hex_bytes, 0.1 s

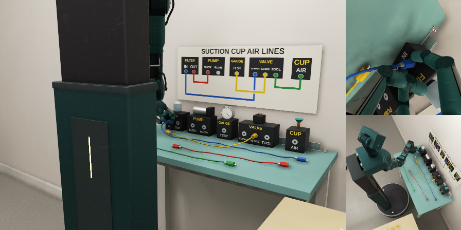R -33 336 1456, 41 74 54, 45 -67 59, 35, tips 0 29 107, 21 12 152, -21 12 152. Base. Camera 376, 0 20 98, 100 0 0

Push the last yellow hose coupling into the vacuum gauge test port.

7F181C7918018397C1C44800800800800800800800800800800800800
